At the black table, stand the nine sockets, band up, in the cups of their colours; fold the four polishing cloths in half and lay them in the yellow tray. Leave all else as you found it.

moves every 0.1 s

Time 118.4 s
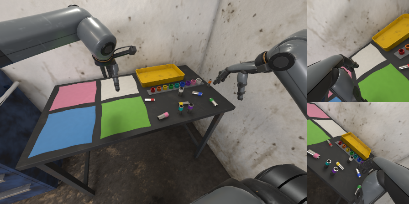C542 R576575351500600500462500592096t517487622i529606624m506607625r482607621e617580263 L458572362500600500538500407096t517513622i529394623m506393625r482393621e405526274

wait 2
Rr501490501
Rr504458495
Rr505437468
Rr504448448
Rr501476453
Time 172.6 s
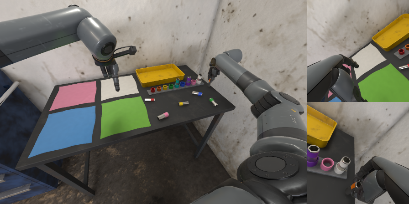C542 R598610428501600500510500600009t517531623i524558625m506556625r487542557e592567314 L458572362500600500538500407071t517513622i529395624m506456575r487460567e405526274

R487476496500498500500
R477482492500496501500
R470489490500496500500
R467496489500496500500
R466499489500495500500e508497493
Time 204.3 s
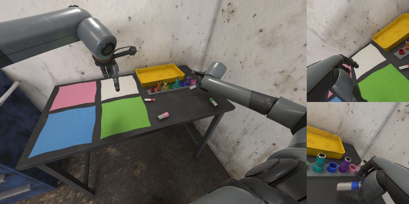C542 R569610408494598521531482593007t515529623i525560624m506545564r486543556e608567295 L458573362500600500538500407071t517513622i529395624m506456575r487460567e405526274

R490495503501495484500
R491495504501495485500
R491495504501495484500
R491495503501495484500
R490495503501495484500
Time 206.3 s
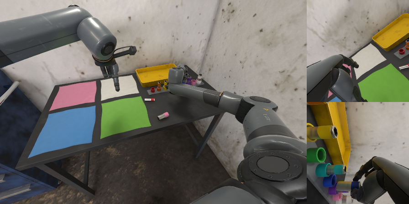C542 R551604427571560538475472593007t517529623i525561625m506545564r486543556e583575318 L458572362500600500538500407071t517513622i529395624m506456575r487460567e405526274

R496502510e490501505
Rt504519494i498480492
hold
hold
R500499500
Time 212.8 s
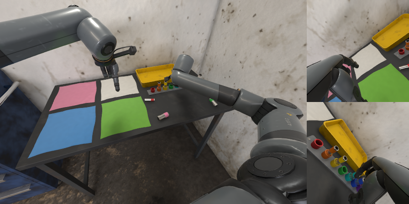C542 R537603404530594517477490597024t517518623i526574625m506543574r487540567e594571311 L458572362500600500538500407071t517513622i529395624m506456575r487460567e405526274

R489502472491498517500
R490502472491498517500e516496485
R490502473492499516500e516493485
R489501473492498516500e515496484
R489502472491498516500
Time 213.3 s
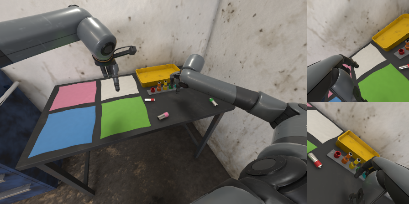C542 R530605389500600502476498597024t517518623i526574625m506543574r487540567e603570302 L458572362500600500538500407071t517513622i529395624m506456575r487460567e405526274

R489503472491498517500
R490503472491498517500
R490503472491498516500
R490503472491498516500
R489504473491498516500
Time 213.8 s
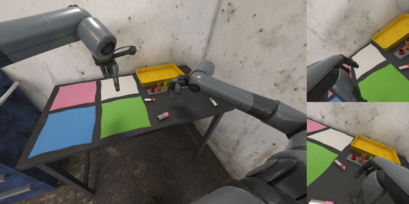C542 R523606373470594485472506596024t517518623i526574625m506543574r487540567e609572292 L458572362500600500538500407071t517513622i529395624m506456575r487460567e405526274

R489505473491498517500
R490507474491498517500
R492513478492498514500
R493521482495499510500e501514485
R495527488497499506500
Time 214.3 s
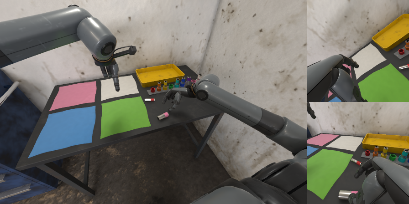C542 R517610361448581473467511594024t517518623i526574625m506543574r487540567e611580282 L458572362500600500538500407071t517513622i529395624m506456575r487460567e405526274

R498529495
R500527499
R501522500
R501514500
R500506500
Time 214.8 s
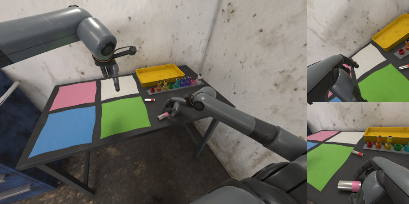C542 R517624358445578471466511593024t517518623i526574625m506543574r487540567e610585280 L458572362500600500538500407071t517513622i529395624m506456575r487460567e405526274

hold
hold
hold
R501500501
R501502501
R501502501
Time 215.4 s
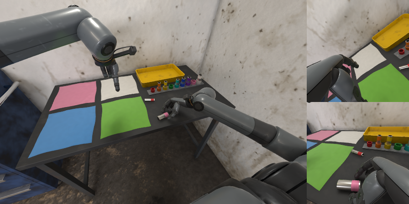C542 R517625358445578471466511593024t517518623i526574625m506543574r487540567e610585280 L458572362500600500538500407071t517513622i529395624m506456575r487460567e405526274

R500502500
R500501500
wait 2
Rt500505500i500494500
hold
Ri500494500
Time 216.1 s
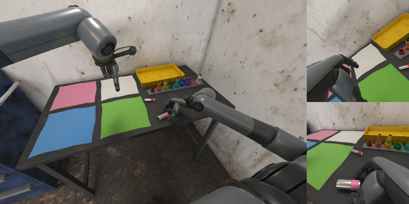C542 R517625359445578471466511593019t517521623i526570625m506543574r487540567e610586280 L458572362500600500538500407071t517513622i529395624m506456575r487460567e405526274

Rt500504500i500494500
Rt500504500i500494500
Ri500493500
Rt500504500i500499499
Rt499500500i500498499
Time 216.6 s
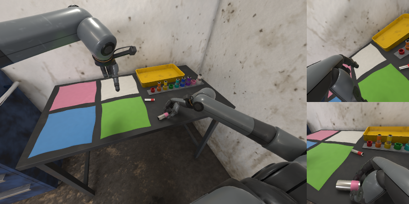C542 R517625359445578471466511593012t517525624i525564626m506543574r487540567e610586280 L458572362500600500538500407071t517513622i529395624m506456575r487460567e405526274

Rt501509498i499488496m500500499r500500499
Rt502518495i498479493m500500497r500500497
hold
Rt503519495m500500497r500500497
Rm500500497r500500497
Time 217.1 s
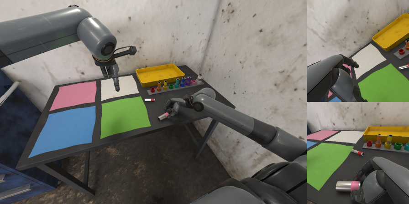C542 R517625359445578471466511593009t515526623i525561625m506543571r487541564e610586280 L458572362500600500538500407071t517513622i529395624m506456575r487460567e405526274

Rt504519494m500500497r500500497
Rt504520494m500500497r500500497
Ri498481493m500500497r500500497
Rt504520494i498481492m500500497
Rt504521494i498480492m500500497r500501497
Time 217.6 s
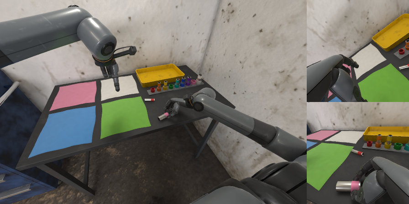C542 R517625359445578471466511593009t515527623i525561625m506544566r487541559e610586280 L458572362500600500538500407071t517513622i529395624m506456575r487460567e405526274

hold
R500497500t505523493i498478491m500501498
R500492500t506526491i498476489r500501499
R500484500m500501499
R501477501
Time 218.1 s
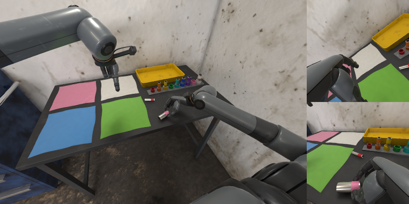C542 R517620359445579471466511593009t515527623i525561625m506545564r486542556e610584280 L458573362500600500538500407071t517513622i529395624m506456575r487460567e405526274

R506477506502501497500i498476489r500501500
R511481513505501492500
R515487517507501488500
R518491520507502486500
R519493521507502486500
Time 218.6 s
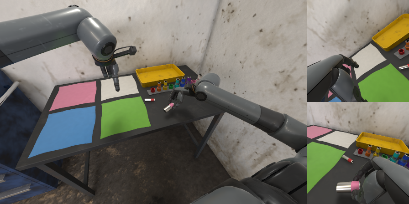C542 R525613367460590480470508595009t515528623i525561625m506545563r486543557e612577284 L458572362500600500538500407071t517513622i529395624m506456575r487460567e405526274

R519493521508502486500
R519493521508501485500
R519494521508501485500
R518493521508502486500t508525492
R519494521508502486500
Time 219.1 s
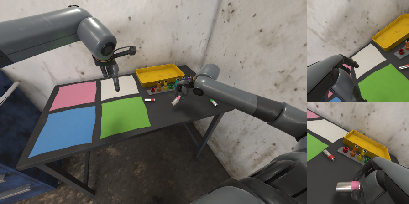C542 R536611379486599495474501597009t515527623i525561625m506545563r486543557e611569290 L458572362500600500538500407071t517513622i529395624m506456575r487460567e405526274

R519494521508502486500
R519494521508502485500
R519494521507502485500
R519494521507501486500
R519495521508501486500
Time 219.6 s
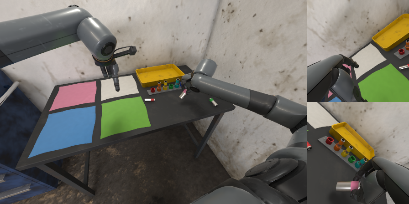C542 R548608391512599509476494597009t516527623i525561625m506545563r486543557e609566295 L458572362500600500538500407071t517513622i529395624m506456575r487460567e405526274

R519495520508502486500
R519495521508502485500
R518495521508502485500
R518496521508502486500
R519496521508501486500
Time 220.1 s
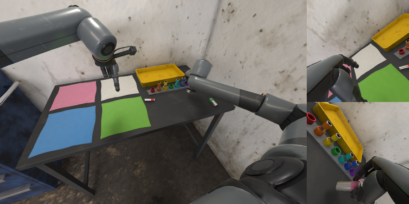C542 R559605403539590522477486596009t516527623i525561625m506545563r486543557e605567300 L458572362500600500538500407071t517513622i529395624m506456575r487460567e405526274

R520496520508501486500
R520496521508502485500
R519496521508502486500
R519496521508502486500
R518497522508501485500
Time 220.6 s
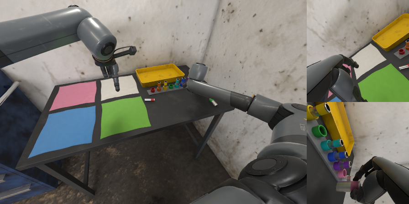C542 R570603416561572533474479594009t516527623i525561625m506545563r486543557e601570304 L458572362500600500538500407071t517513622i529395624m506456575r487460567e405526274

R516498523507501486500
R510501525506501489500
R503503529
R498505530
R495505528
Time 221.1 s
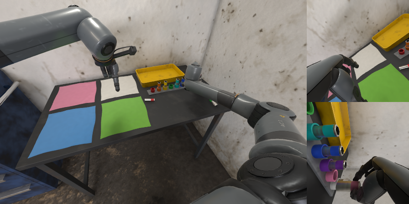C542 R573604431570561536472476593009t516527623i525561625m506545563r486543557e592575311 L458573362500600500538500407071t517513622i529395624m506456575r487460567e405526274

R494505522
R495503517500500501500
R497502510
R498500504
hold
hold
